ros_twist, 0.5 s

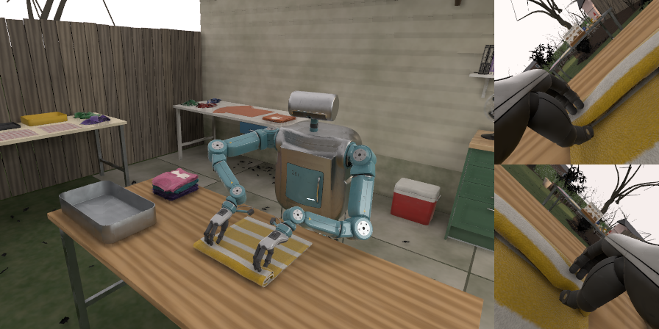R 627 -117 834, 37 1 -93, 93 4 37, 31, tips 15 24 124, 21 70 125, 4 70 125. L 626 123 835, 37 -1 -93, -93 2 -37, 31, tips 15 -24 124, 21 -70 125, 4 -70 125. Base. Camera 1403 690 1576, -72 -60 -34, -64 76 2

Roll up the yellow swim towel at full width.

right_twist: {linear: {x: 0.019, y: 0.000, z: 0.041}, angular: {x: -0.03, y: 0.52, z: 0.00}}
right_gripper: {position: 0.039}
right_thumb: {thumb_x: 0.000, thumb_y: -0.002, thumb_z: 0.000}
right_index: {index_x: 0.000, index_y: 0.003, index_z: 0.000}
right_middle: {middle_x: 0.000, middle_y: 0.001, middle_z: 0.000}
left_twist: {linear: {x: 0.018, y: 0.001, z: 0.040}, angular: {x: 0.01, y: 0.52, z: 0.00}}
left_gripper: {position: 0.039}
left_thumb: {thumb_x: 0.000, thumb_y: -0.001, thumb_z: 0.000}
left_index: {index_x: 0.000, index_y: 0.000, index_z: 0.000}
left_middle: {middle_x: 0.000, middle_y: -0.002, middle_z: 0.000}
cmd_vel: {linear: {x: 0.000, y: 0.000}, angular: {z: 0.000}}
